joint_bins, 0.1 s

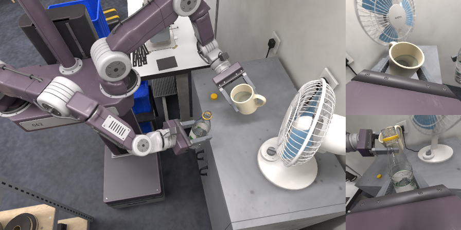R joints -60 79 56 98 43 57, 229 458 123, -29 84 -45, 95 29 -8, 58. L joints 109 59 105 89 69 -8, 169 630 165, 86 37 -36, 22 -90 -39, 78. Torso joints 808. Camera 625 354 855, -55 0 -83, 14 99 -9

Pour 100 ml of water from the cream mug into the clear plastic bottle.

127 127 128 125 126 132 120 122 115 143 130 125 117 157 128
